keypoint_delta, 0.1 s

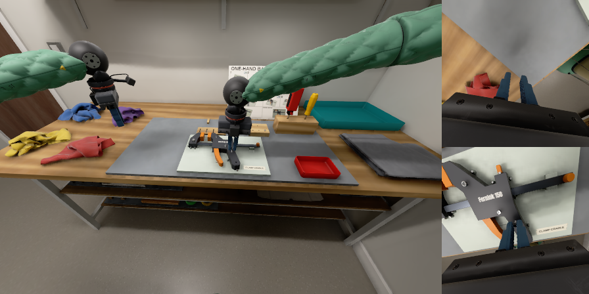R 45 358 445, -3 100 1, 100 3 -7, 8. L -385 280 500, 0 100 0, 45 0 -89, 21. Base. Head 3 38. Camera 435, 0 63 78, 100 0 0

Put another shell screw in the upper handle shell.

R500504500508501499492500501 L500500500500500500500500500 B500500500
